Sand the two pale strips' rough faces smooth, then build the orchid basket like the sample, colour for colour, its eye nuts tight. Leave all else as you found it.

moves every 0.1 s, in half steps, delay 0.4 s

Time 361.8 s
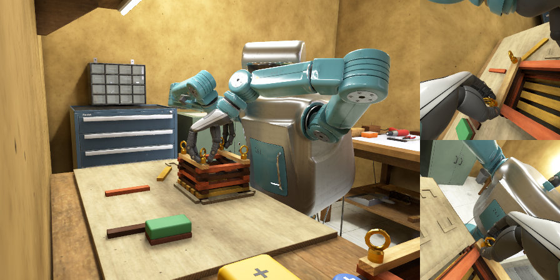C511 R511550504500600500571500571016t515531625i521561626m504562625e473513548 L498551458500600500600500500014t515467624i521437626m504438626e581496414

R500500500500510500500t501512496i499492497m500497498 L500498498500510500500
R500500498500530500500m500497499e489492522 L505498497500532500500
R500500498500554500500t501512497 L505500497500554500500t500495499m500503499
R500500500500572500500i500491497 L505500495500572500500t500494498i500506498
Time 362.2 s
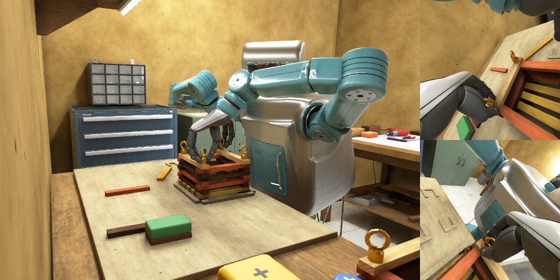C511 R511550504500600500570500571012t515532624i521559625m504559625e473513548 L498551459500600500600500502011t516464622i521439625m504438625e580496414

R500500500500582500500t501512497m500496499e470492569 L505500495500582500500t500493498i500507498m501504499
R500500500500584500500 L503500495502584500500i499508497m501505498
R502498500498584500500t502512496e478480581 L501500494502584500500
R502500500498584500500 L501500496500586498500
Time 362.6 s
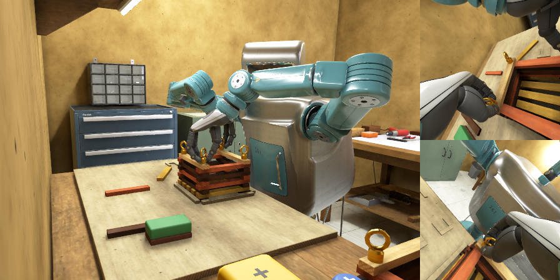C511 R510550504499600501584500555010t515534623i521559625m504559624e470512552 L498551458500600500598500481010t516464623i521439625m504438625e582500412

R502498500500584500500t504509497i499493497 L501500496500586500500
R502498500500584500500t504508498i499494498m501497499e501464572 L499500496500586500500e435514514
R502500500498586500500 L499500496500586500500t499494498
R502500500498586500500t502509497i499494498m501496498e523434562 L499500496500586500500
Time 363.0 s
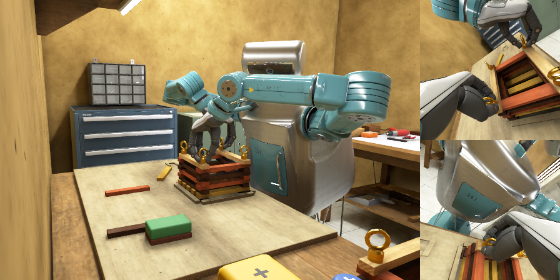C511 R511551504499600500600501498009t513534624i522558625m504559625e465510568 L498551457499600500570501429009t517462622i521439625m504438625e579508410

R502498498500584500500t502511497i499493498m500495498 L498500498500586500500e423504534
R502498498500584500500m500494497 L498500500498584500500
R502498498498580500500t501509497i499494498m500495498 L500500500498578500500t499497499i500506499
R503498497498568498500t501507498i499496498e554428504 L502500502500568500500t499496499m500504499
